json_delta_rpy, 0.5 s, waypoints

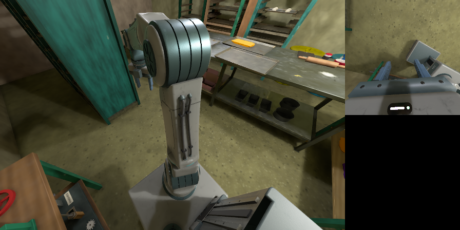R 486 -104 259, 1 0 -100, -84 -55 0, 64. Base. Head -38 50. Camera -17 102 635, 51 -40 -76, -62 -78 0

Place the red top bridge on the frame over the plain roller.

{"arm": {"position": {"x": 1.1, "y": 0.8, "z": -0.3}, "rotation": {"roll": 0.0, "pitch": 0.1, "yaw": 0.0}}, "base": {"forward": 27.2, "left": 1.2, "turn_left": 5.8}}
